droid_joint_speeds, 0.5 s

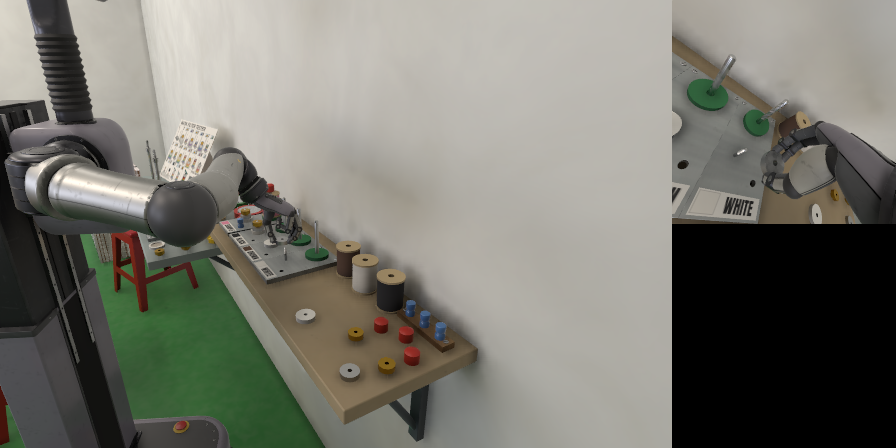R joints 86 34 90 127 -131 -91 91, 431 13 86, 0 -1 -100, 100 2 0, 23, tips 13 20 105, 21 56 106, 5 55 105, -8 36 47. Torso joints 767. Base. Camera 491 -835 462, 7 92 -38, 100 -7 -1

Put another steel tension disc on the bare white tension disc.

[-0.05, -0.62, -0.08, -0.30, -0.07, -0.02, 0.12, 0.89, 0.003, 0.001, 0.001, -0.002, -0.004, 0.000, 0.000, 0.000, 0.000, 0.000, 0.000, 0.000, -0.001, 0.000, 0.000, 0.000]
